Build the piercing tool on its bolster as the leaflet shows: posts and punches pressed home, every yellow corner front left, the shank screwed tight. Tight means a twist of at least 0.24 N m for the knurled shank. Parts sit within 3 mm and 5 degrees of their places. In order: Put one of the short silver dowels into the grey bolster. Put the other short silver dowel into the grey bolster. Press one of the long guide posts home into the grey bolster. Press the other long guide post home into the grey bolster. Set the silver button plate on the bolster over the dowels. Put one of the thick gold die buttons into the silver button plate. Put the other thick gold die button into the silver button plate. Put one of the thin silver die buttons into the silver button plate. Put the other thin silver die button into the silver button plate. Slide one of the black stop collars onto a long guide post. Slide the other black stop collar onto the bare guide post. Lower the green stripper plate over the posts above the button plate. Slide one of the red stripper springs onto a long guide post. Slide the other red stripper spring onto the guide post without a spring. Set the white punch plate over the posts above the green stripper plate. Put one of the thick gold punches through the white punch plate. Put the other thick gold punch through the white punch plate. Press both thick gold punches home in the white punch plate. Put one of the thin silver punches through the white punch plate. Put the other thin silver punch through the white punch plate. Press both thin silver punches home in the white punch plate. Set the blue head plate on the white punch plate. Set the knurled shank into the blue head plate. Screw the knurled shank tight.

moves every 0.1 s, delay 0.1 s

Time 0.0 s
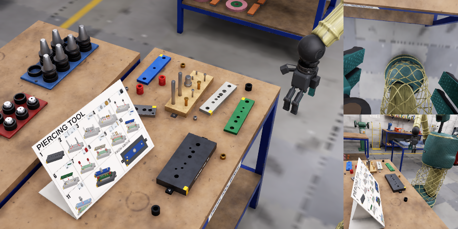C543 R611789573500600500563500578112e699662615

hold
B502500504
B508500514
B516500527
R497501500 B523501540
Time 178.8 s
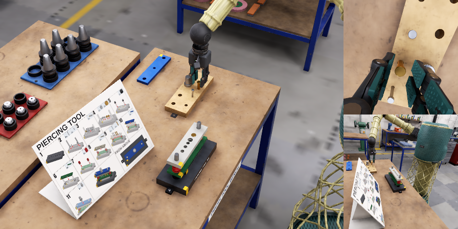C543 R527830655500600500411500546032e607699706

hold
R500500500
hold
hold
R500497499
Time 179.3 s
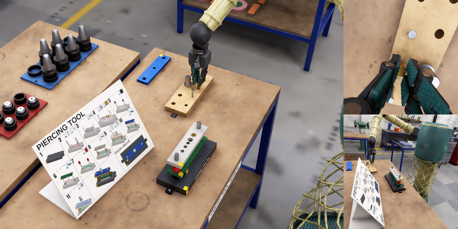C543 R527829655500600500411500546014e607699706

R500491499
R500480499e509493503
R500467500e514489505
R499458491e512482500
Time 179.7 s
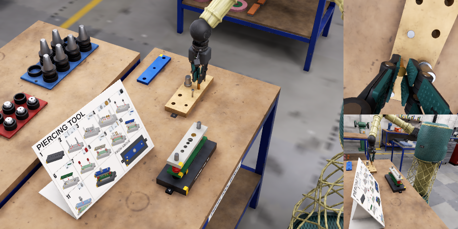C543 R527821655500600500411500546014e611696707

R497454475e504477491
R495457460e494476481
R493462449e487477475
R493470444e481479470
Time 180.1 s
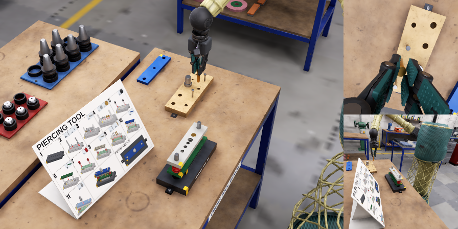C543 R525805643500600500411500546014e612688703

R492475441e478481467
R492479439e476484465
R493483438e475486463
R493486436e474488460
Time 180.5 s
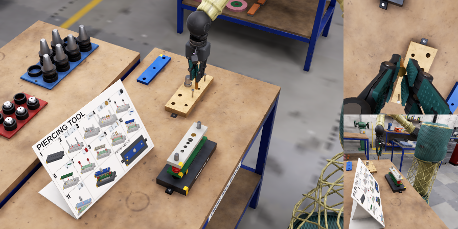C543 R522795618500600500411500546014e602679689

R492489436e475491459
R492492436e475493457
R492495436e474496455
R493498437e475498455
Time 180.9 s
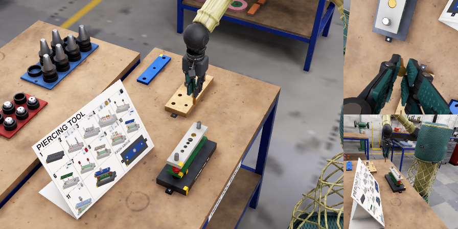C543 R519790587500600501411500546014e588674665

R493501439e477501455
R494506446e479504459
R495510454e481507464
R495513466
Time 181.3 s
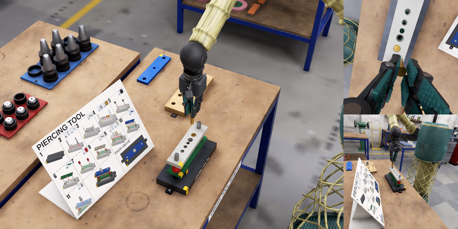C543 R516792565501600501411500546013e580675650

R497517478
R498516489
R500513497
R501507500
